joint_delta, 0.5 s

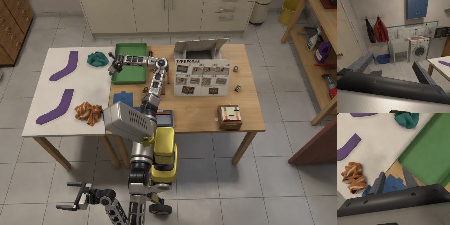R joints 42 114 -43 103 -87 62 33, 364 -586 225, 42 -24 -87, -53 -84 -3, 48. L joints -11 71 67 142 -113 71 18, 368 364 448, 100 1 -7, -2 -94 -33, 110. Torso joints 389. Base. Camera -145 616 1651, 4 -52 -85, -100 -8 0

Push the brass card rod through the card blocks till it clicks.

R514560297424466328624500 L500500500500500500501500
